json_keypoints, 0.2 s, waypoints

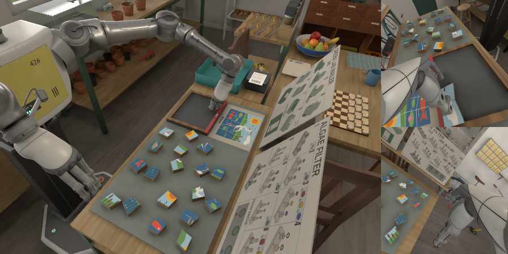R 486 -177 343, 0 0 -100, 100 0 0, 104, tips 9 -10 133, 25 112 135, 7 113 135, -11 113 131. L 551 550 67, -29 23 -93, -11 96 27, 30, tips 14 -19 122, 16 -83 124, 7 -47 77, -11 -45 67. Base. Camera 874 -339 835, -32 63 -70, 89 46 1
{"right": {"points": [486.5, -176.3, 462.5, 424.4, -176.5, 342.7, 548.1, -176.5, 342.4], "thumb": [8.8, -10.0, 133.1], "index": [24.9, 112.2, 134.9], "middle": [6.5, 112.7, 135.3], "ring": [-11.4, 113.1, 131.3]}, "left": {"points": [586.3, 522.1, 178.4, 548.2, 573.3, 73.8, 553.9, 525.9, 60.3], "thumb": [14.5, -18.7, 121.9], "index": [16.5, -82.7, 123.8], "middle": [6.6, -46.5, 76.8], "ring": [-11.0, -45.1, 67.2]}, "base": [0.0, 0.0, 0.000]}

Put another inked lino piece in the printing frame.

{"right": {"points": [486.6, -176.2, 462.6, 424.5, -176.4, 342.7, 548.2, -176.3, 342.4]}, "left": {"points": [570.8, 493.7, 179.9, 533.5, 542.2, 73.7, 538.3, 493.8, 61.7], "thumb": [14.2, -17.9, 122.4], "index": [16.4, -82.9, 123.7], "middle": [6.6, -46.9, 79.5], "ring": [-11.0, -43.8, 70.0]}, "base": [0.1, -0.1, 0.000]}
